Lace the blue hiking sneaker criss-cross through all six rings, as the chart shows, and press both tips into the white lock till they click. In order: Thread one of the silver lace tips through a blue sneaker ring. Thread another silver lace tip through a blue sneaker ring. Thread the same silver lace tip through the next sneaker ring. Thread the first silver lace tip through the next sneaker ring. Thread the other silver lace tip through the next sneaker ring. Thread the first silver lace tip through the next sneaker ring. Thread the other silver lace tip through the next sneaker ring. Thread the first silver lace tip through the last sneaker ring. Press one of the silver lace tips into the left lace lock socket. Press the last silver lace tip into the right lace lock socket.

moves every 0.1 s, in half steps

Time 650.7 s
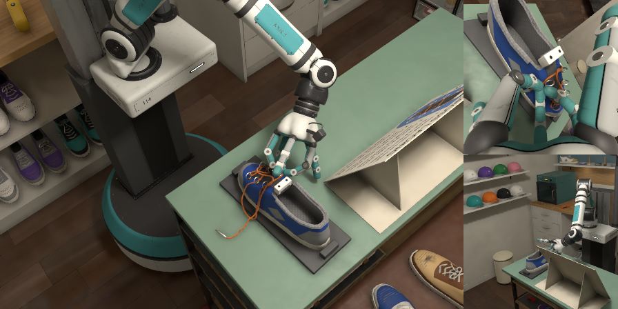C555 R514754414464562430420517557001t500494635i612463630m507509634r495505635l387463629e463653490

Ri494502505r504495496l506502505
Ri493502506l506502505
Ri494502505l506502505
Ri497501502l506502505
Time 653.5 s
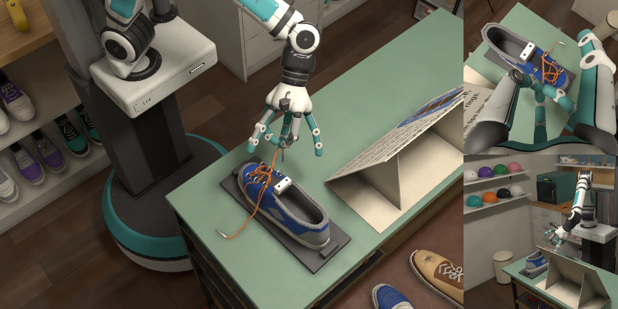C555 R513738423476578442459547579000t500493635i589471645m507507633r495504635l410471645e445642497

R480478503498502492500
R468464506497502488500m494495495r506494494
R460452508497504486500
R458448510497506484500
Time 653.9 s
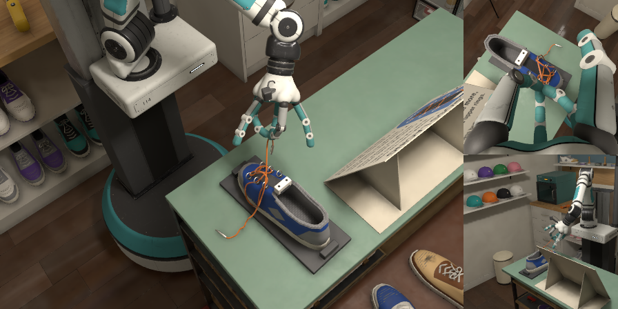C555 R507731424481578441465551579000t500493635i589471645m507506633r495504635l410471645e435639501

R460450510497506484500
R461448512497506486500
R463446518497506486500
R465446520495506488500
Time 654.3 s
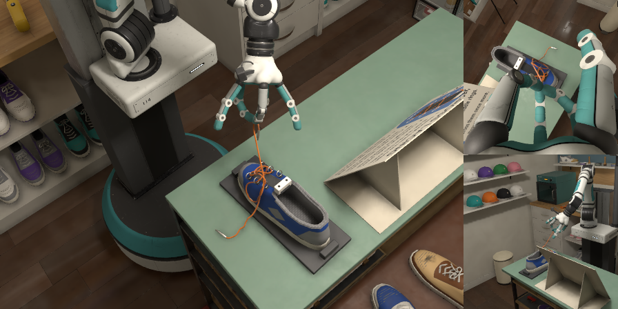C555 R498718428489579439476557578000t500493635i589471645m507506633r495504635l410471645e421636508

R467448518495504488500
R473460513497504490500
R480472509
R490486505500502498500
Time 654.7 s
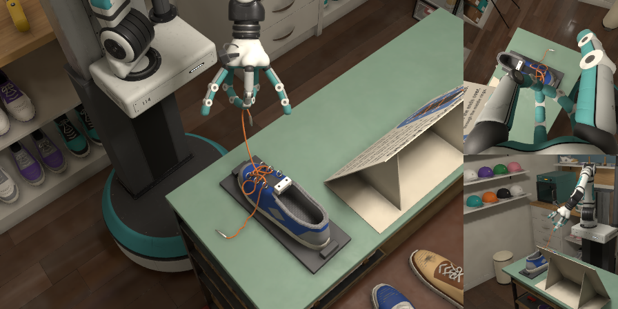C555 R494710431492578438481560578000t500493635i589471645m507506633r495504635l410471645e411635513

hold
hold
hold
hold
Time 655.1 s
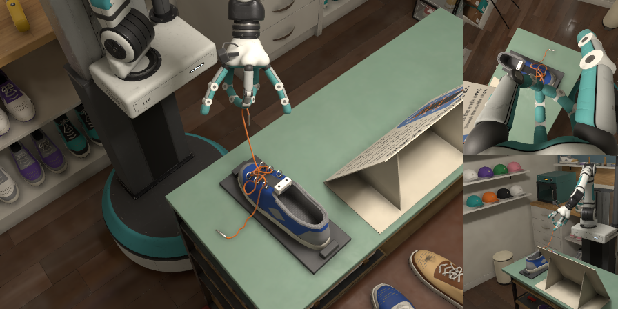C555 R494710431492578438481560578000t500493635i589471645m507506633r495504635l410471645e411635514

hold
hold
hold
hold
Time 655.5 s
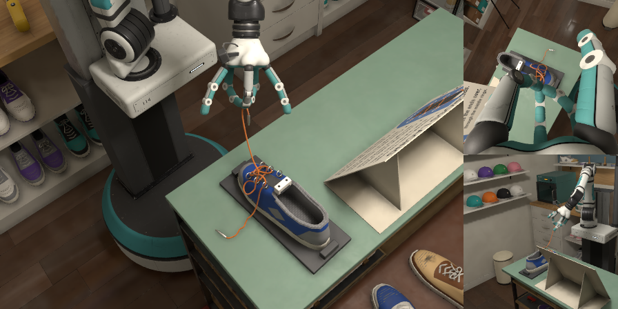C555 R494710431492578438481560578000t500493635i589471645m507506633r495504635l410471645e411635514

hold
R496498508502500502500
R495496520506500504500
R492494536510498503500
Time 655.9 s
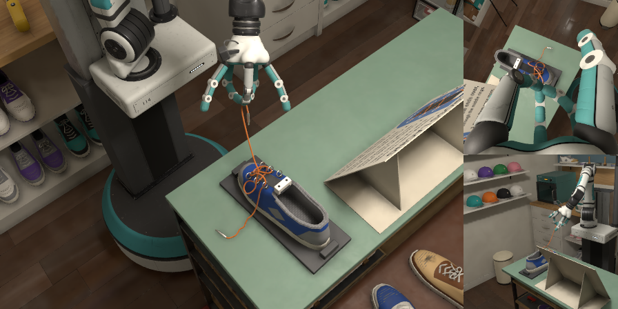C555 R493710433491579440481558579000t500493635i589471645m507506633r495504635l410471645e410636514

R491494549512498505500
R489494553514498507500
R489494553514498507500
R489494553514498507500
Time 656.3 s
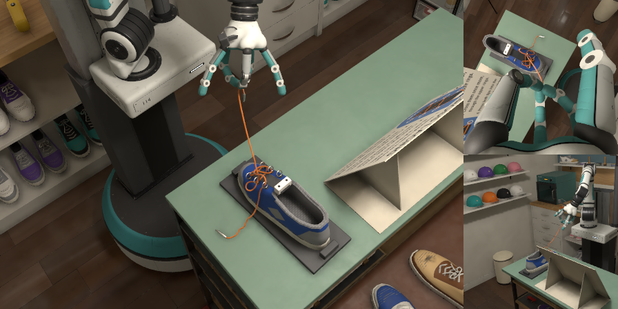C555 R492709445488584447476549584000t500493635i589471645m507506633r495504635l410471645e407636515

R491496551516500507500
R492496538512500505500
R495496524508500502500
R495498512
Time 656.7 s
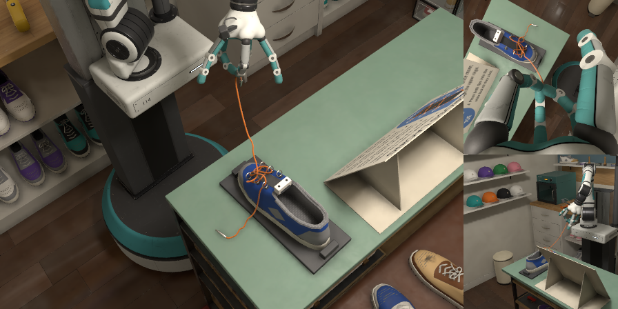C555 R490709454485588455474541588000t500493635i589471645m507506633r495504635l410471645e405636515

R496498502502500500500
hold
hold
hold
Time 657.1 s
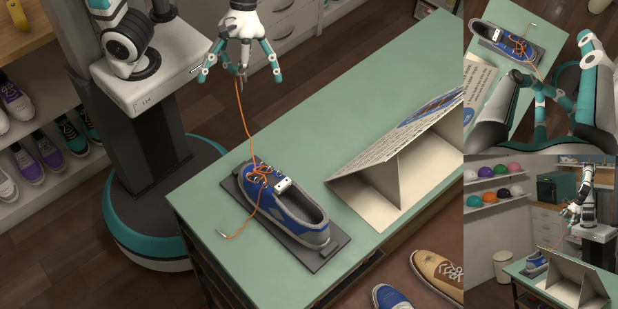C555 R490709454485588455474540588000t500493635i589471645m507506633r495504635l410471645e405636515

hold
hold
R498500496
hold
